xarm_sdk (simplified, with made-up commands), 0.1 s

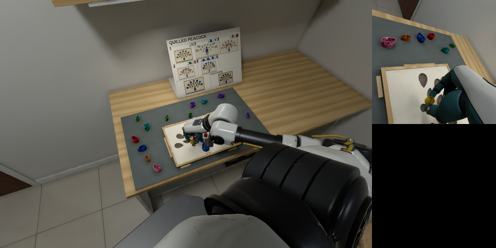R 333 -335 61, 0 0 -100, 90 44 0, 4, tips 16 34 125, 16 61 126, 6 44 69, -10 41 61, -21 40 55. Base. Head -40 52. Camera 54 -54 700, 46 -40 -80, -65 -76 1
arm.set_servo_cartesian([333.2, -334.5, 61.4, -179.9, 0.1, 115.8])
arm.set_gripper_position(31)
arm.move_thumb(15.6, 34.0, 124.8)
arm.move_index(15.8, 61.0, 125.7)
arm.move_middle(6.2, 44.1, 68.6)
arm.move_ring(-9.6, 41.2, 61.1)
arm.move_little(-21.4, 39.9, 55.3)
base.move(0.0, 0.0, 0.0)
head.move(-40.4, 52.1)

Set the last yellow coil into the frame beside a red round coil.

arm.set_servo_cartesian([329.9, -343.5, 48.9, -179.9, 0.1, 115.8])
arm.set_gripper_position(0)
arm.move_thumb(15.3, 38.4, 123.1)
arm.move_index(16.4, 55.9, 124.4)
arm.move_middle(6.1, 44.0, 69.1)
arm.move_ring(-9.7, 41.3, 60.9)
arm.move_little(-21.1, 39.3, 55.8)
